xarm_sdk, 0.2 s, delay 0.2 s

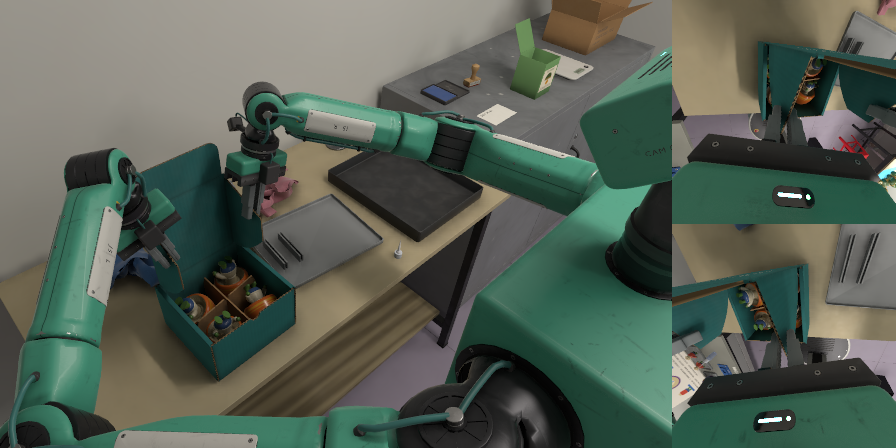R 661 74 265, -7 27 -96, 8 -96 -27, 9. L 653 255 264, -4 -29 -96, -2 -96 29, 10. Base. Camera 31 467 906, 52 -52 -68, -68 -74 4
right.set_servo_cartesian([661.1, 73.8, 264.8, -164.2, 2.8, 5.7])
right.set_gripper_position(72)
left.set_servo_cartesian([653.0, 255.2, 263.9, 163.3, 1.9, -1.9])
left.set_gripper_position(76)
base.move(0.0, 0.0, 0.0)

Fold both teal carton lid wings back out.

right.set_servo_cartesian([662.1, 73.8, 266.7, -164.0, 3.1, 5.7])
right.set_gripper_position(69)
left.set_servo_cartesian([654.3, 255.3, 264.9, 162.9, 2.3, -1.9])
left.set_gripper_position(65)
